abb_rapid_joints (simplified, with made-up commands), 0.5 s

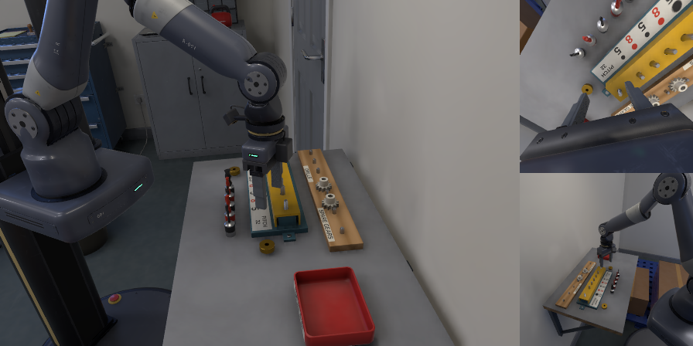R joints -10 41 83 0 57 8, 532 81 96, 0 -1 -100, -4 100 -1, 68. Torso joints 531. Base. Camera 815 -479 502, -41 76 -50, 90 44 -7
MoveAbsJ [-9.9,40.9,82.6,-0.4,56.7,7.8], v10, fine, tool0;
g_MoveTo 68.4;
Set_torso [531.0];
Set_base [0.0,0.0,0.0];

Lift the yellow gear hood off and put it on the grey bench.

MoveAbsJ [-23.5,40.6,82.2,-0.1,57.3,77.2], v300, fine, tool0;
Set_base [0.1,0.0,0.0];
